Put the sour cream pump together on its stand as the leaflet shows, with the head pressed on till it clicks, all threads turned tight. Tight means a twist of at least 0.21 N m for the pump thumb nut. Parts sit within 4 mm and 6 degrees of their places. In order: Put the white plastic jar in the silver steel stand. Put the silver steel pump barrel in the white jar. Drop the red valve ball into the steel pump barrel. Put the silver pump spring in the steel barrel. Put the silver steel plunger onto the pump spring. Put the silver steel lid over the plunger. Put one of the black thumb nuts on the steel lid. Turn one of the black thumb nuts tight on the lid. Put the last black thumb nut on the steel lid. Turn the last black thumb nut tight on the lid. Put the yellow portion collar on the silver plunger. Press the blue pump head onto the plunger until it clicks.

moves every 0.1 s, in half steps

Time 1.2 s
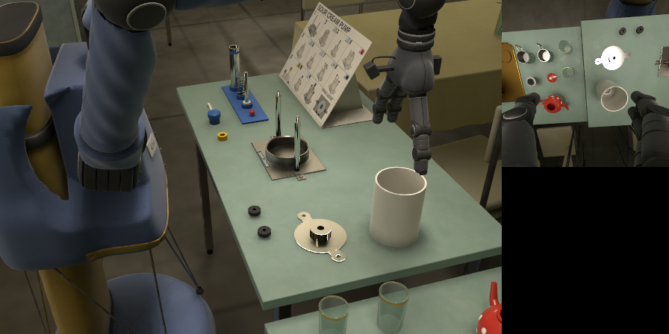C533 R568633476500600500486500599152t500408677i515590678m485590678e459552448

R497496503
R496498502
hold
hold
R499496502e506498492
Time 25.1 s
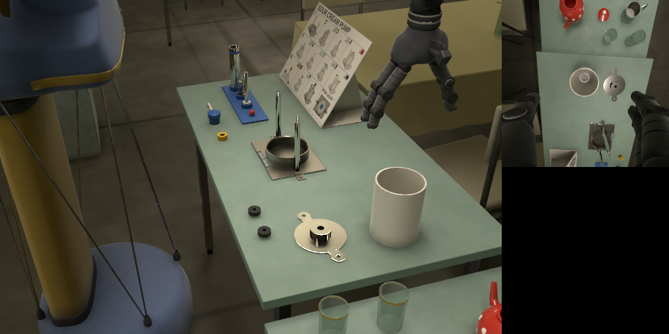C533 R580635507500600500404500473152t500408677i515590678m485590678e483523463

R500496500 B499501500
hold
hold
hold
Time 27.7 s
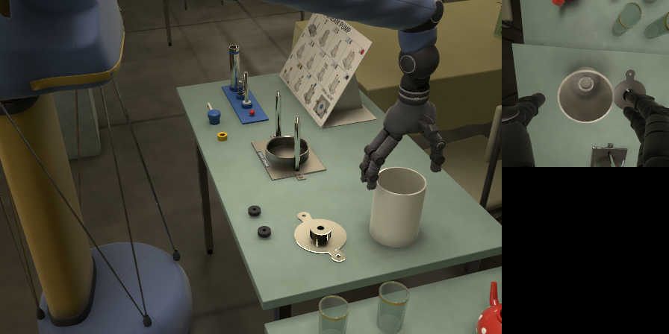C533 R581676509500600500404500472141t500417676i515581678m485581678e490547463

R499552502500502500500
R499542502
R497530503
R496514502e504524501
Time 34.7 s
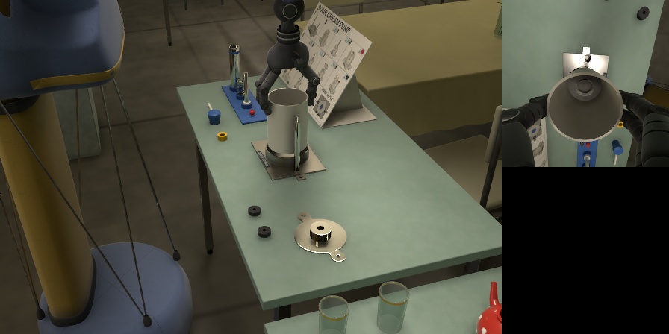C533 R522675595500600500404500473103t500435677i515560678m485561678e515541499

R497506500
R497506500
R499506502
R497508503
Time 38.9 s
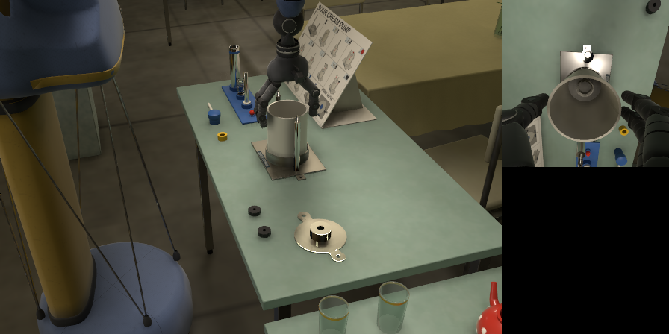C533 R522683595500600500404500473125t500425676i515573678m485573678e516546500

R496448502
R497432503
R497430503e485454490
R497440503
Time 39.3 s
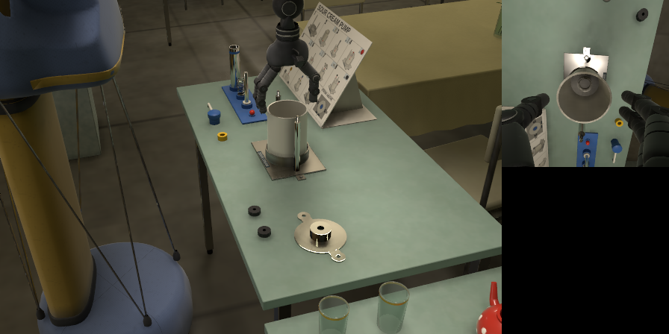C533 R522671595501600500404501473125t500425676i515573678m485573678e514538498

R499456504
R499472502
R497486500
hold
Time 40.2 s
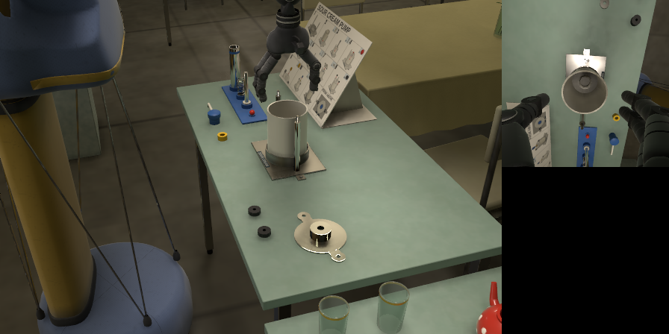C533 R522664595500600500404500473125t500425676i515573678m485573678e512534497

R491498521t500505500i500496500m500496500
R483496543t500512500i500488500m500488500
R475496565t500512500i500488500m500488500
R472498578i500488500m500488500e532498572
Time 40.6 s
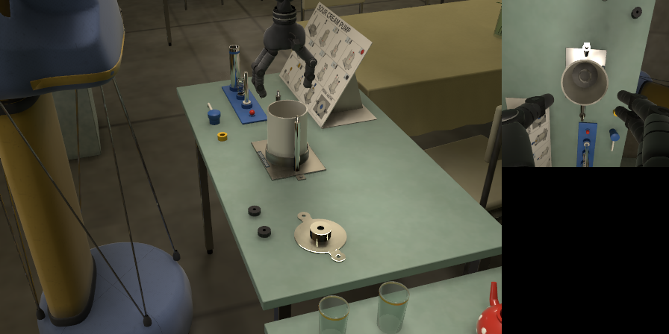C533 R520664601500600500404500473110t500433676i515566678m485566678e516534505

R466500589t500505500i500488500m500488500e533496586
R465498597t500504500i500488500m500488500
R464498602t500506500i500488500m500488500
R464496602t500508500i500488500m500488500
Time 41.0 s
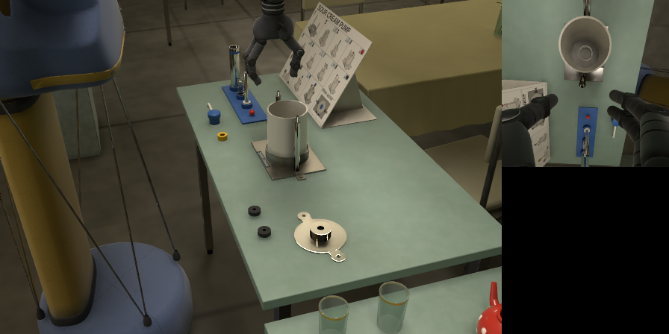C533 R513664623500600500404500473086t500441676i515549678m485550678e523533526

R462498603t500509500i500488500m500488500e523506601
R462498603500500500500t500509500i500495500m500495500e518502608
R462498603t500512500i500495500m500495500e514506607
R462498603t500512500i500496500m500496500e509508603
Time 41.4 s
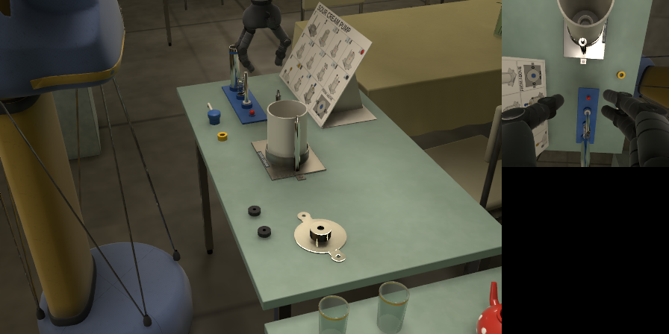C533 R505664645500600499404500473065t500453676i515540678m485540678e528534550

R462500603t500503500
R464500602t500511498i500488498m500488498
R464500602t500502500i500498500m500499500
R462500603t500511499i500493499m500493499e493512600
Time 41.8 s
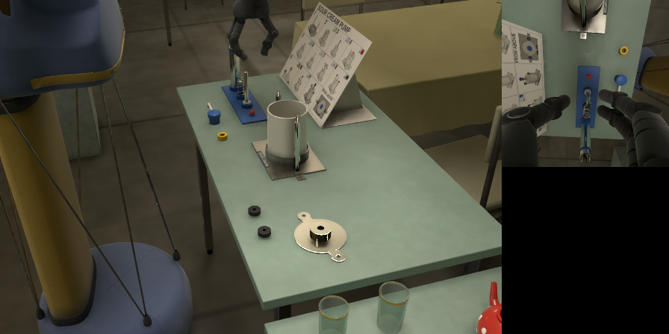C533 R499664664500600499404500473047t500462675i515532677m485532677e528536573

R462500603t500499501i500505501m500505501e488508601
R462500603t500498501e484510598
R464500602e480514597
R465500600e479512589
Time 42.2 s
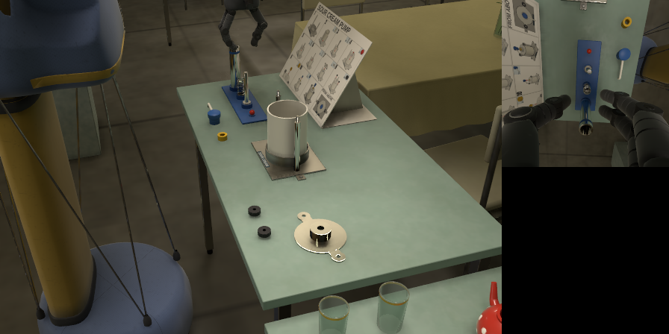C533 R490665689500600499404500473050t500463676i515535678m485536678e524537596

R468502590
R471506577
R479514555
R487518535
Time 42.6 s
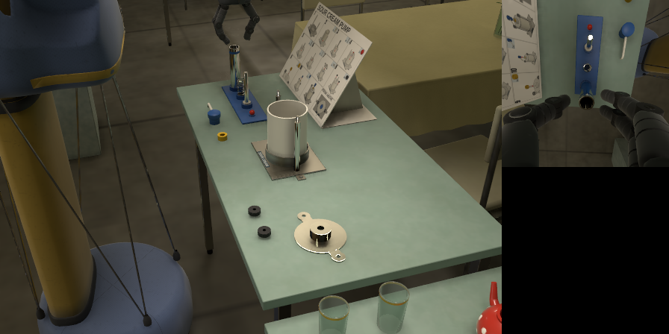C533 R485667706500600499404500473051t500462677i515536678m485536678e520540612

R492514519
R495506509
hold
R496498502500500500500
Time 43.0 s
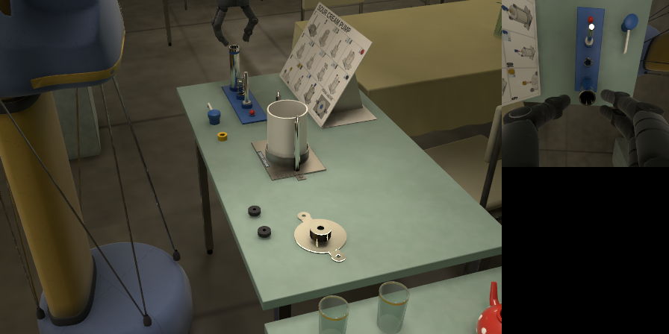C533 R484669709500600500404500473051t500462677i515536678m485536678e519542615

hold
hold
hold
hold
R498500499
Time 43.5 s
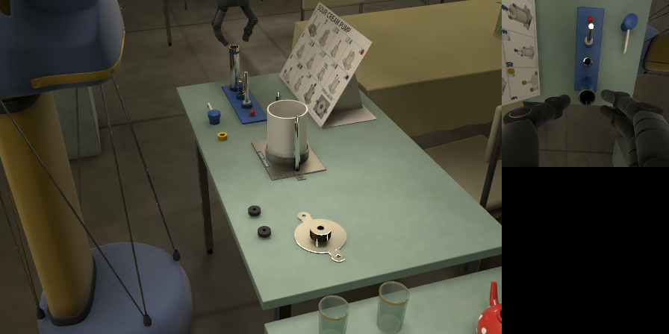C533 R484669709500600500404500473051t500462677i515536678m485536678e519542615

R500500497
hold
hold
hold
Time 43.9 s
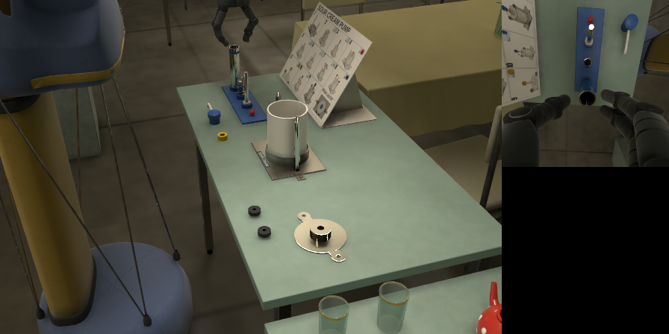C533 R484669708500600500404500473051t500462677i515536678m485536678e519543615

R496520502
R493540502
R495542503
R497530503
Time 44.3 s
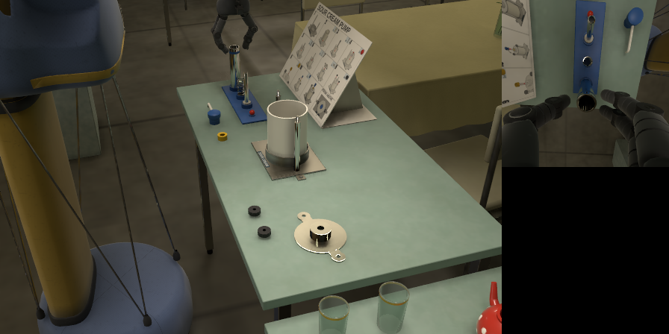C533 R483676709500600499404500473051t500462677i515536678m485536678e519547617

R497516500
hold
R497498500
hold
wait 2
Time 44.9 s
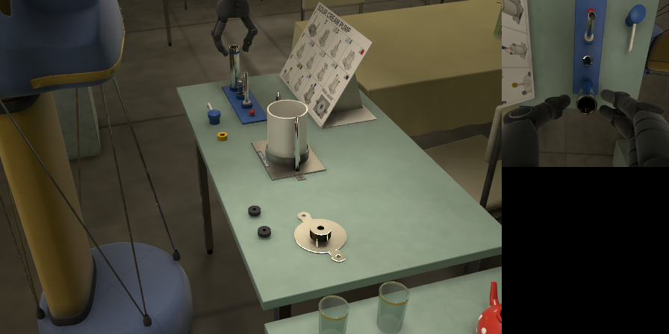C533 R483678709500600500404500473051t500462677i515536678m485536678e519549617

Rt500505500i500495500m500495500
hold
Rt500505500i500495500m500495500
Rt500505500i500495500m500495500
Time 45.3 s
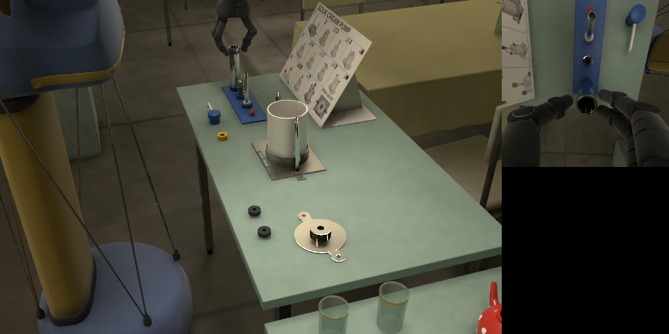C533 R483678709500600500404500473042t500467677i515531678m485532678e519549617

Rt500505500i500495500m500495500
Rt500505500i500495500m500495500
Rt500505500i500495500m500495500
Rt500505500i500495500m500495500
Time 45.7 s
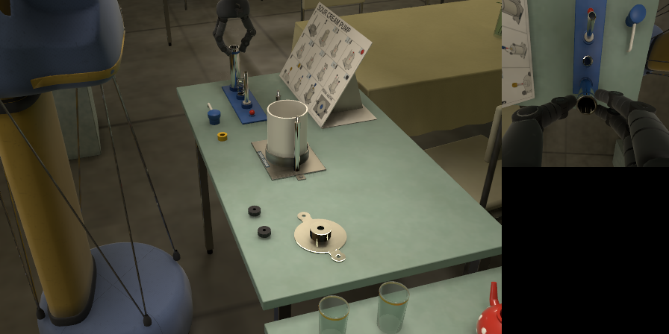C533 R483678709500600500404500473029t500473677i515525678m485526678e519549617

Rt500501500i500495500m500499500
Rt500499500i500495500
Rt500506498i500497499m500495499
Rt500516494i500491496m500488496
Rt500520493i500488495m500485495
hold
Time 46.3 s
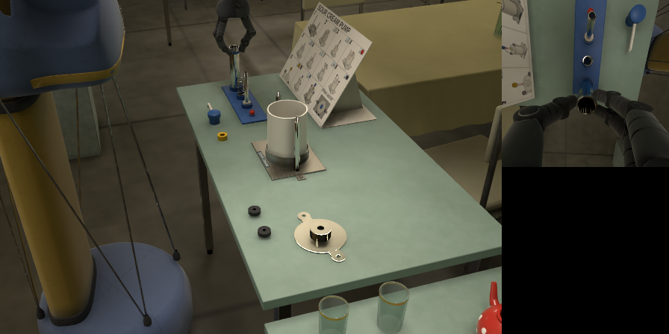C533 R483678709500600500404500473025t500475676i515522678m485525678e519549617

hold
Rm500485495
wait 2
R500476497e501482493
R499452494e501468486
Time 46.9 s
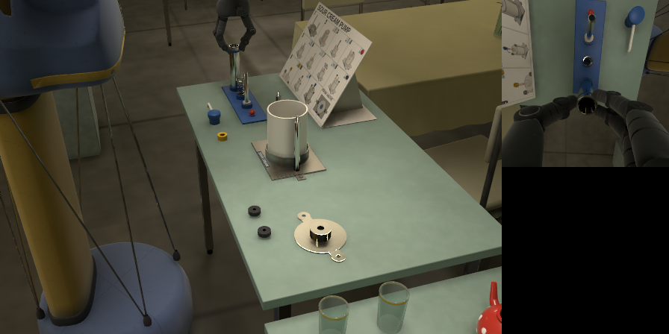C533 R483675709500600500404500473025t500476676i515521678m485525678e519548617

R503430484t500518493i500488496m500484495e503454474
R506416474t500521492i500486495m500482494e506448461
R513406459t500523491i500484494m500480493e509442445
R519408445t500524490i500483493m500479492e511438429
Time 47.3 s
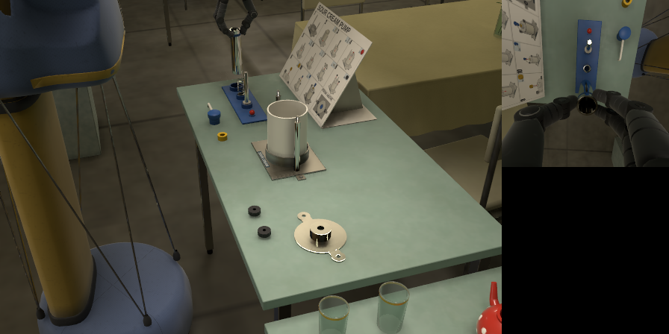C533 R486658702501600500404501473024t500476676i515521678m485525678e520536609

R523414434e512442419
R525422422e509440409
R528434415e498418408
R530444409e494422402
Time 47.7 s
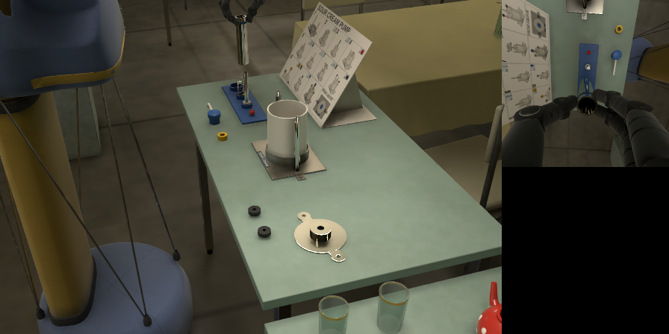C533 R492643685501600500404501473024t500476676i515521677m485525678e521521590

R531456404499500502500e501450395
R535468400e504474387
R536474398e503482386
R535476397e498486388
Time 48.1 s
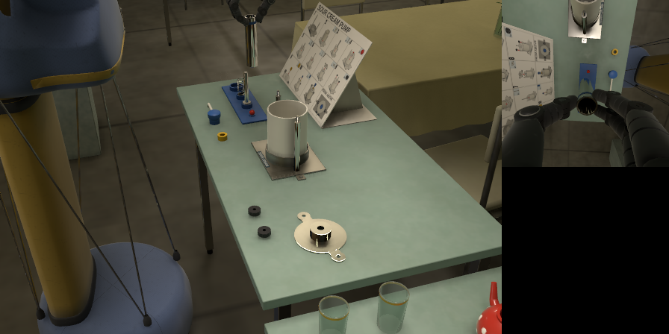C533 R499637663500600501404500473024t500476676i515521677m485525678e521513566

R532476400e494488390
R534476401e489490390
R534476401e483490388
R534476401e478492387
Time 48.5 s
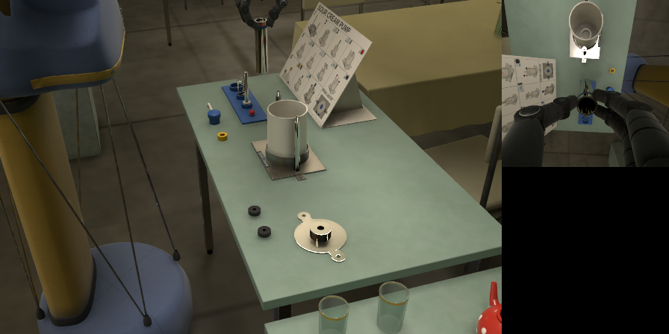C533 R506633643500600501404500473024t500476676i515521677m485525678e519510542

R534478398e474496389
R534480398e472498392
R535486400e470504391
R534492401e468510397
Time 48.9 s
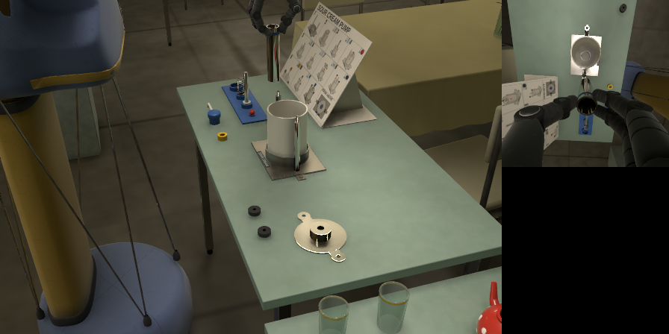C533 R515630618500600501404500473024t500476676i515521677m485525678e513510518

R535502400e466516400
R533514403498500499500e468524407
R527540419e481538425
R521568440e496552451
